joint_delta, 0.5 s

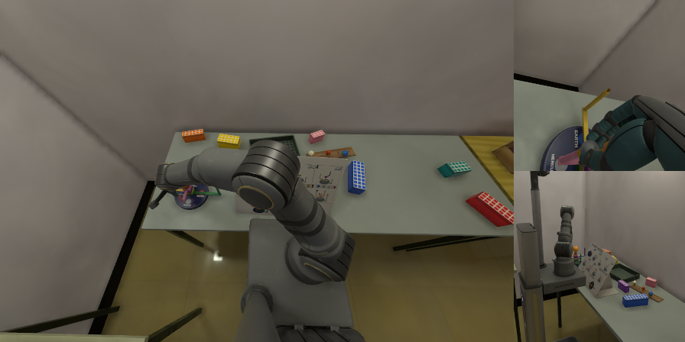R joints -60 32 9 97 -31 23 45, 264 478 156, -11 -3 -99, 66 75 -10, 11, tips 13 25 104, 18 48 105, 6 49 105. Torso joints 575. Base. Camera 6 159 752, 52 1 -86, 2 -100 0

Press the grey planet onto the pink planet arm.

R501496503501503506497501t500499500i500501500m500501500 B500500500
